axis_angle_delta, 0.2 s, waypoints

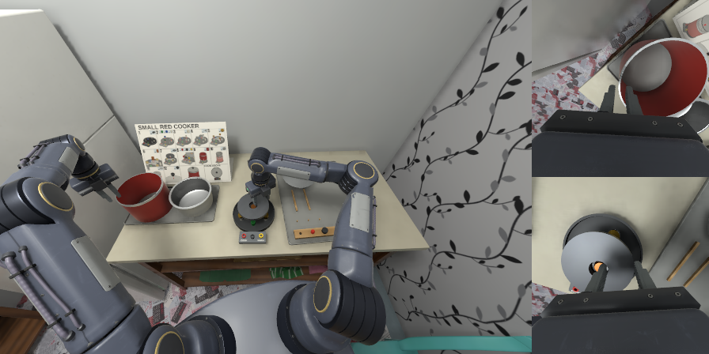R 481 -110 887, 0 0 -100, 30 -95 0, 50. L 578 438 965, -1 0 -100, 55 -83 0, 18. Base. Head -14 47. Camera 51 -19 1506, 66 -17 -74, -25 -97 0

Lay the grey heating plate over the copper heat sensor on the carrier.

right position: 0.0 0.0 -0.5; rotation: 0.90 0.43 -0.07 0.2; gripper: 4.0
left position: 0.0 0.0 0.0
base: 0.0 0.0 0.0
